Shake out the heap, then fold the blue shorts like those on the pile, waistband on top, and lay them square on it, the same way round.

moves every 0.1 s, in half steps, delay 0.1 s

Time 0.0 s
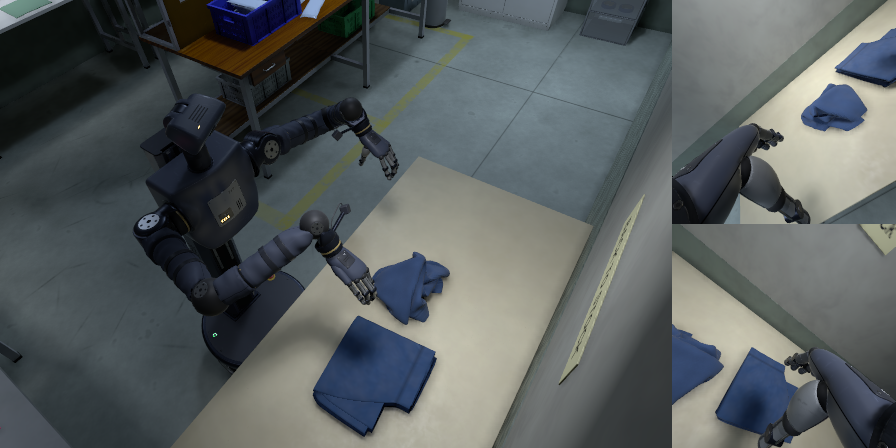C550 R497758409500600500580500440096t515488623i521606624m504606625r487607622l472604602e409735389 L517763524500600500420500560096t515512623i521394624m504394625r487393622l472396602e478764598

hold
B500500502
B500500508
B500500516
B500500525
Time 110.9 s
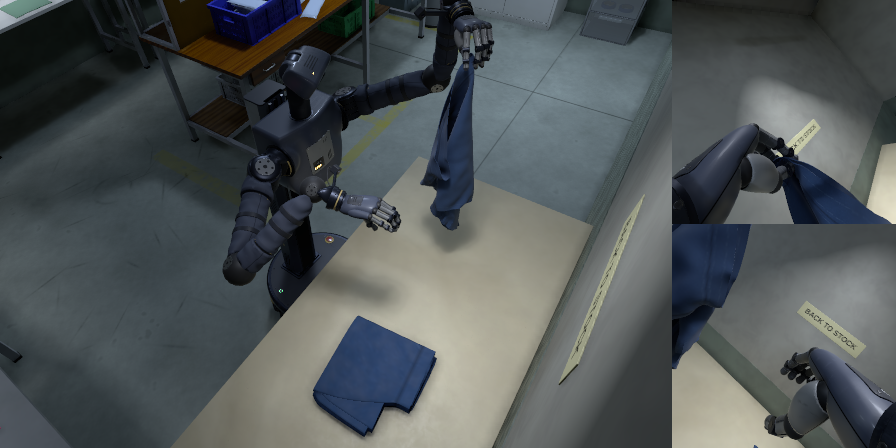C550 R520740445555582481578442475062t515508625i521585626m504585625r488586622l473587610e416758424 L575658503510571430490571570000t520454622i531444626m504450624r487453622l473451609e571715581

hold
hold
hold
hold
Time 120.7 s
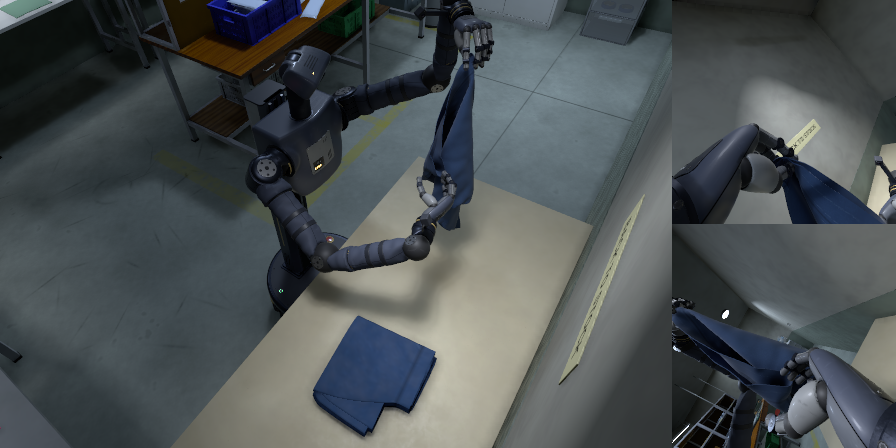C550 R556731480481479596598500520058t515510625i521583626m504583625r488585622l472587609e474783449 L576658504510571430490571570000t520454622i531444626m504450624r487453622l473451609e571715581

R490494525
R492494519
R495496510
hold
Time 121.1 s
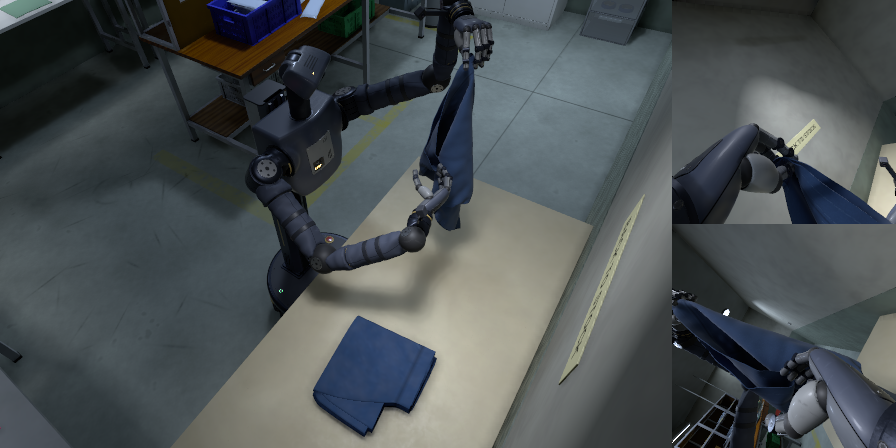C550 R553730485481479596598500520058t515510625i521583626m504583625r488584622l472586609e473785449 L575658504510571430490571570000t520454622i531444626m504450624r487453622l473451609e571715581

hold
hold
hold
hold
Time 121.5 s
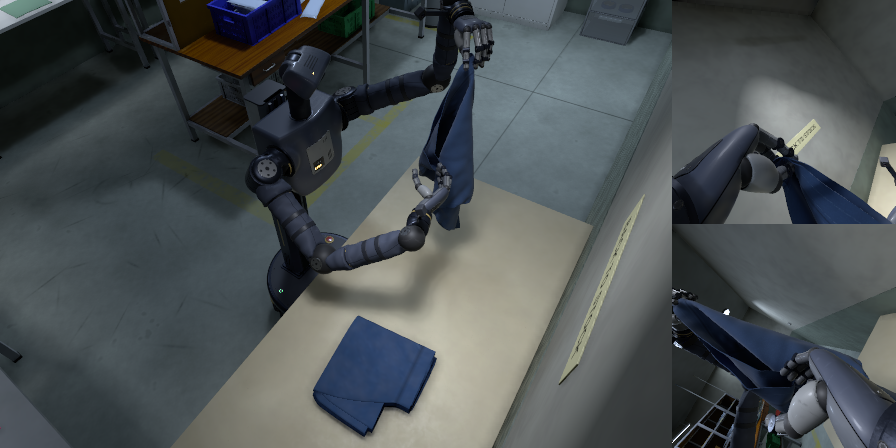C550 R553730485481479596598500520058t515510625i521583626m504583625r488584622l472586609e473785449 L576658503510571430490571570000t520454622i531444626m504450624r487453622l473451609e571715581

hold
hold
hold
hold
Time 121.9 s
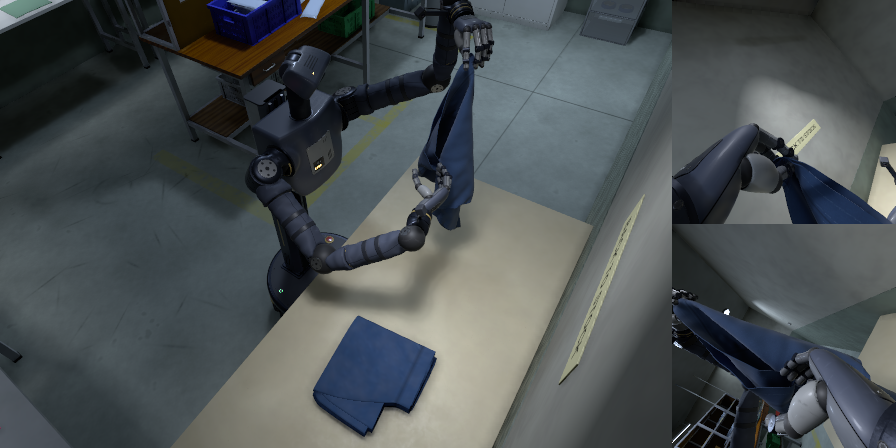C550 R553730485481479596598500520058t515510625i521583626m504583625r488584622l472586609e473785449 L576658504510571430490571570000t520454622i531444626m504450624r487453622l473451609e571715581

hold
hold
hold
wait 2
R500500494500498500500t500499500i500501500m500501500r500501500l500501501
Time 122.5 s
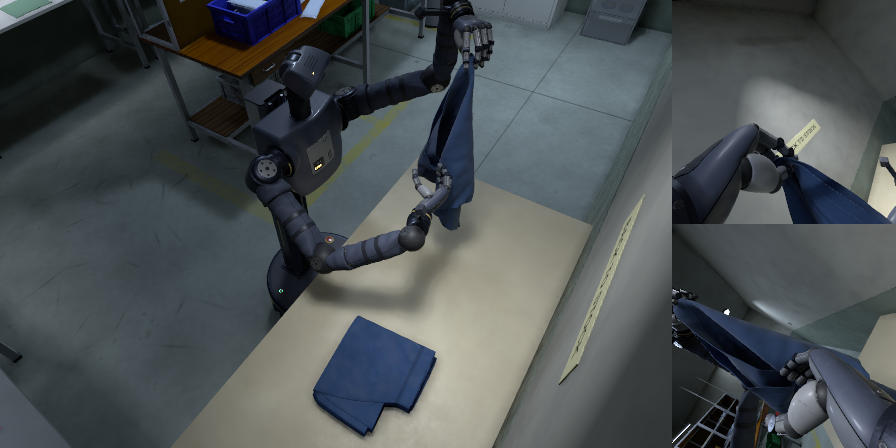C550 R553730485481479596598500520058t515510625i521583626m504583625r488584622l472586609e473785449 L576658504510571430490571570000t520454622i531444626m504450624r487453622l473451609e571715581

R503502484500496500500t500498500i500502500m500502500r500502500l500503500
R506502476500496500500m500502500l500502500
R508502471500494498500t500497500i500503500m500503500r500503500
R509504469498494498500r500502500
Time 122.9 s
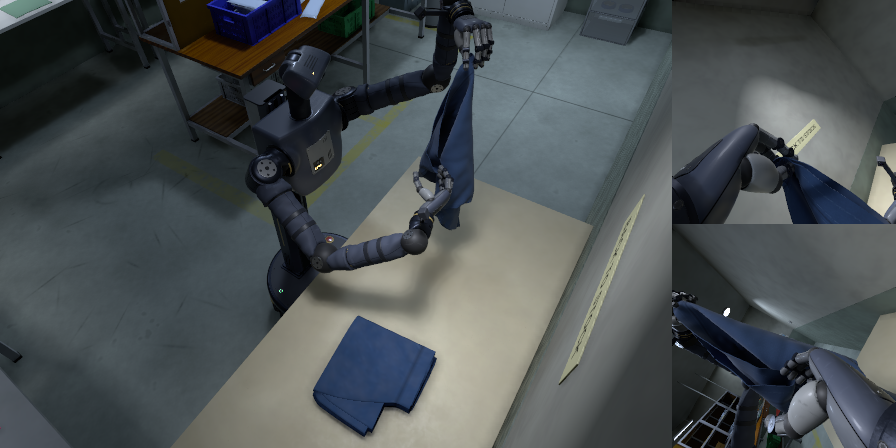C550 R554730482479479596598500522061t515509625i521585626m504585625r488586622l472588609e474783449 L576658504510571430490571570000t520454622i531444626m504450624r487453622l473451609e571715581

R508504471498496500500t500497500i500503500m500503500r500503500l500502500
R508502473498496500500
R510502477498496500500t500497500i500502500m500502500r500502500l500502499
R511502485500494500500
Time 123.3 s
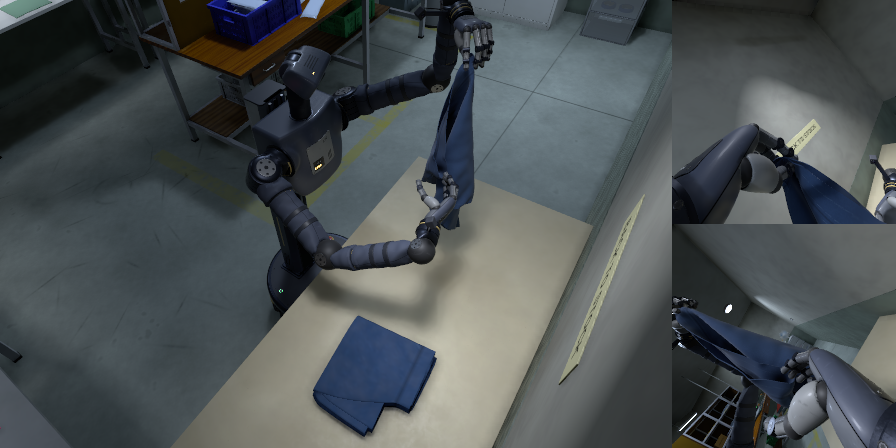C550 R556731475475481595597500526067t515506625i521588626m504588625r488589622l472591609e478778448 L576658504510571430490571570000t520454622i531444626m504450624r487453622l473451609e571715581

R513502491500494500500t500497500i500502500m500502500r500502500l500503499
R514500495498494500500m500502500r500502500
R512500495498494500500t500498500i500503500m500503500r500503500l499505498
R510500497498494498500
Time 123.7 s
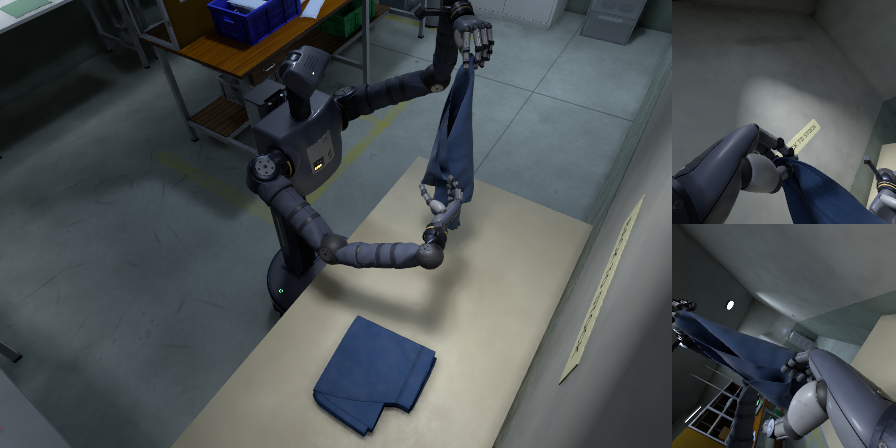C550 R559732472471481594595500530072t515503625i521590626m504590625r488591622l473592608e482772450 L576658504510571430490571570000t520454622i531444626m504450624r487453622l473451609e571715581

R508500497498496500500t500499500
R504500498498498500500
hold
hold
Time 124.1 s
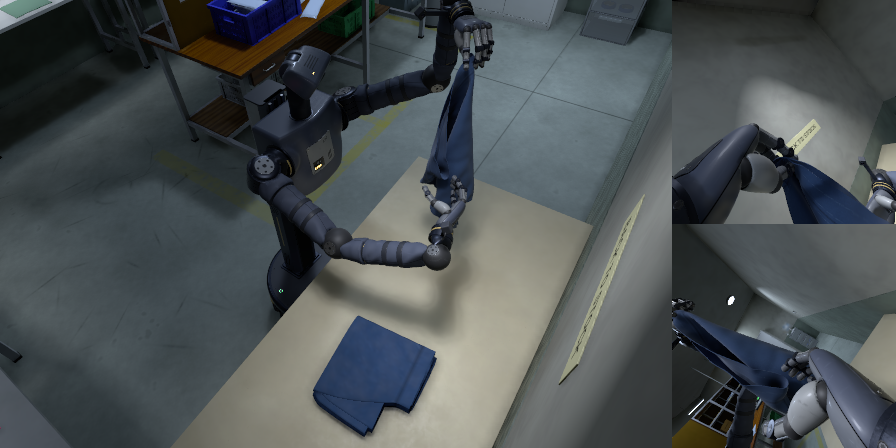C550 R561732472467482593594500533076t515502625i521592626m504592625r488593622l473591609e485768451 L576658504510571430490571570000t520454622i531444626m504450624r487453622l473451609e571715581

hold
hold
hold
hold
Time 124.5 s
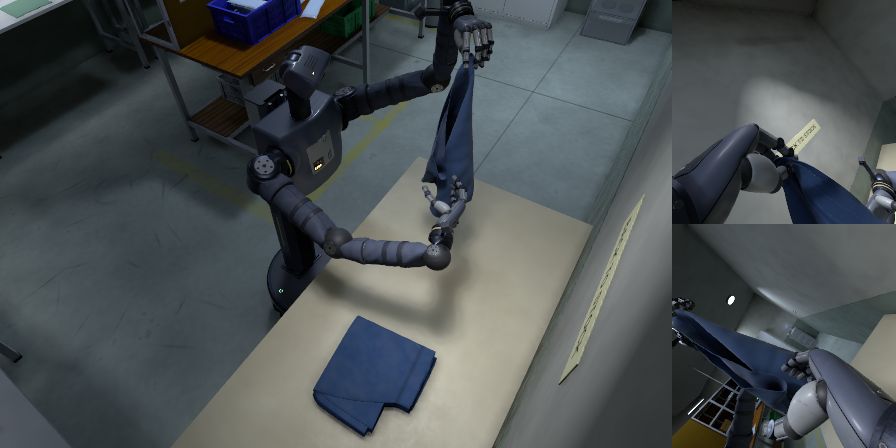C550 R561732472467483593594500533076t515502625i521592626m504592625r488593622l473591609e485768451 L576658504510571430490571570000t520454622i531444626m504450624r487453622l473451609e571715581

hold
hold
hold
hold
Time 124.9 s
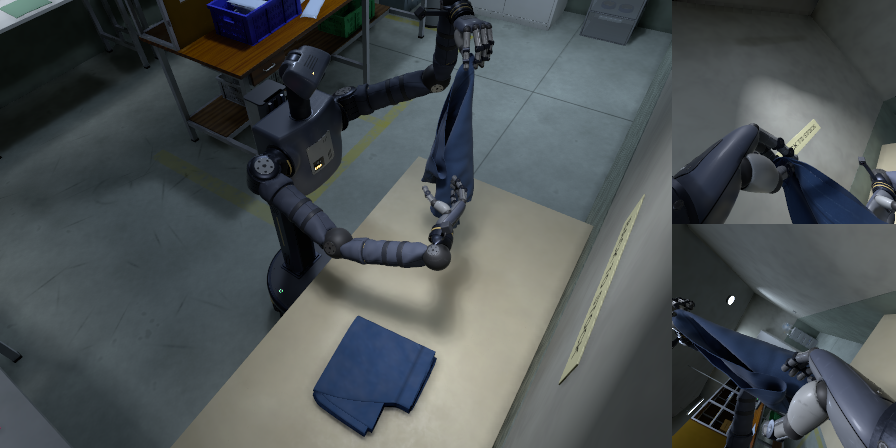C550 R561732472467483593594500533076t515502625i521592626m504592625r488593622l473591609e485768451 L576658504510571430490571570000t520454622i531444626m504450624r487453622l473451609e571715581

hold
hold
hold
hold
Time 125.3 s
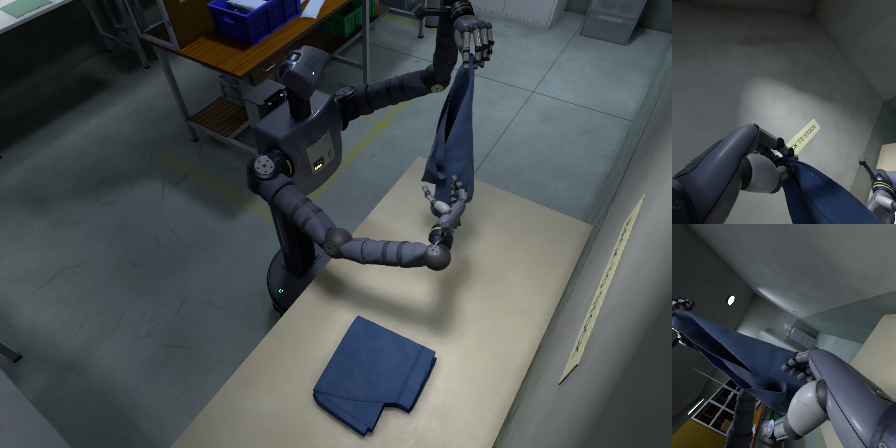C550 R561732472467483593594500533076t515502625i521592626m504592625r488593622l473591609e485768451 L576658504510571430490571570000t520454622i531444626m504450624r487453622l473451609e571715581

hold
hold
hold
hold
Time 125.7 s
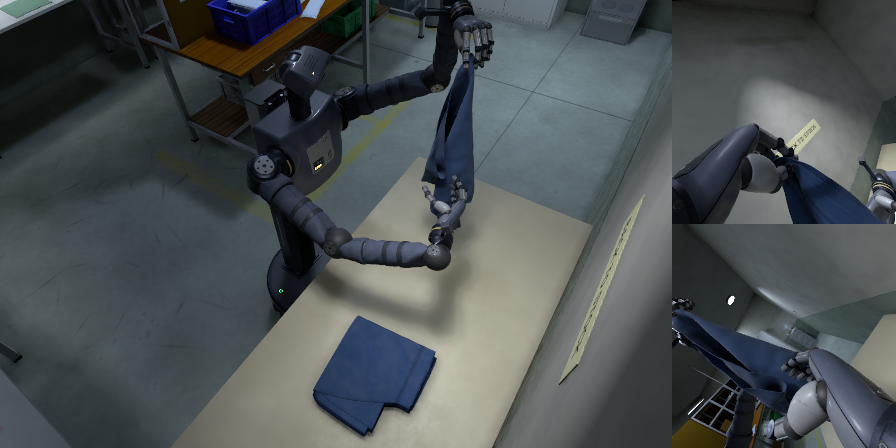C550 R561732472467483593594500533076t515502625i521592626m504592625r488593622l473591609e485768451 L576658504510571430490571570000t520454622i531444626m504450624r487453622l473451609e571715581

hold
hold
hold
hold
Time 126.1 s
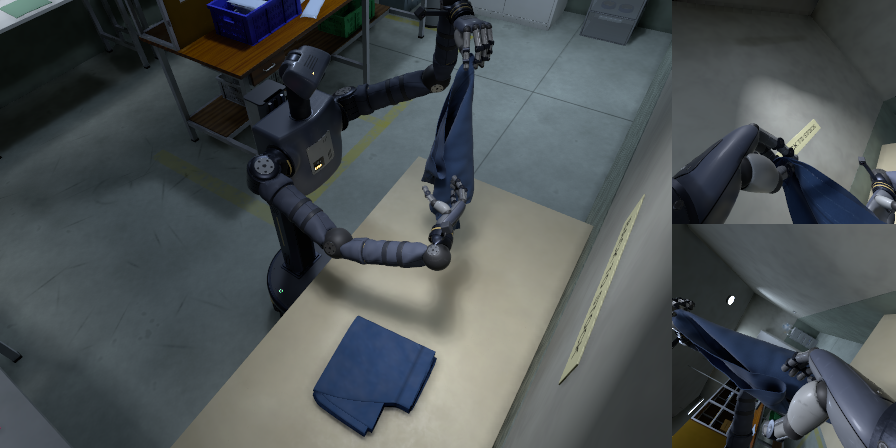C550 R561732472467483593594500533076t515502625i521592626m504592625r488593622l473591609e485768451 L576658504510571430490571570000t520454622i531444626m504450624r487453622l473451609e571715581

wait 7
R501500508
R505502514
R506504521
R506504523
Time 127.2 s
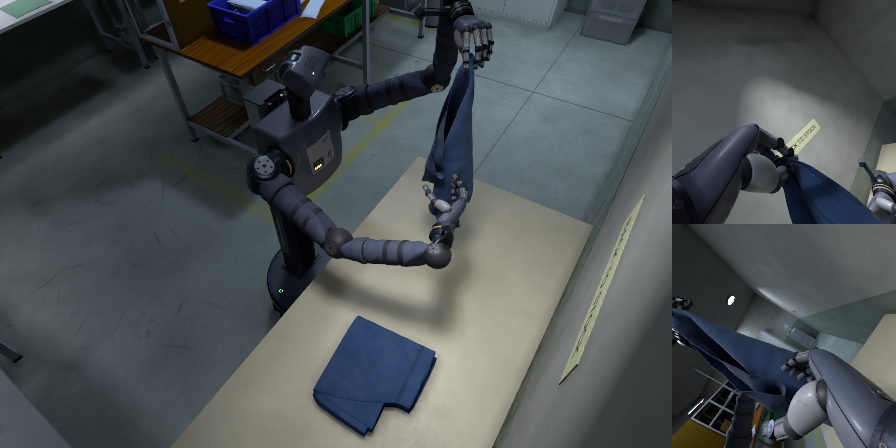C550 R562732474467483593594500533076t515502625i521592626m504592625r488593622l473591609e485768451 L575658503510571430490571570000t520454622i531444626m504450624r487453622l473451609e571715581

R504502522
R504502522t500499500i500501500r500499500l500502499
R500502522500498500500t500504500i500499500m500499500r500495500l500499500
R494500522t500502500m500498500r500498500l499502499
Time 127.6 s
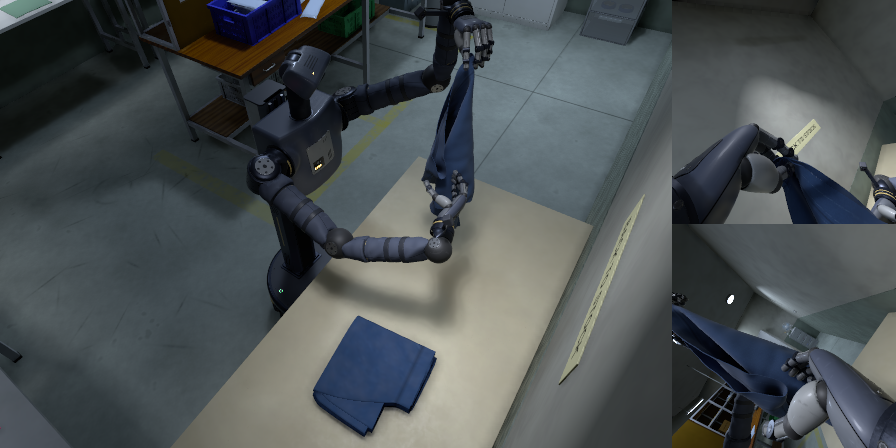C550 R563733479467483593594500533076t515501625i521593626m504592625r488592622l473590609e486771453 L576658504510571430490571570000t520454622i531444626m504450624r487453622l473451609e571715581

R492498521t500504500r500497500l499501500
R490498519t500510500i500495500m500496500r500497500l499501500
R490496519t500501500i500501500m500499500r500498500l499501500
R488496519t500505500i500497500m500497500r500497500l500498500
